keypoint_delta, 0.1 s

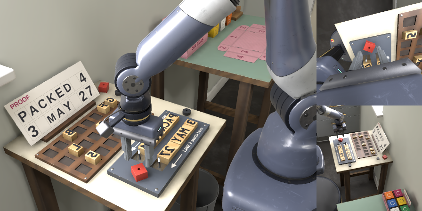R -53 533 553, 0 100 1, -90 0 43, 44. Base. Camera 607, -1 57 82, 100 1 0

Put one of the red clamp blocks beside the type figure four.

R500503501496500491505500507 B500500500
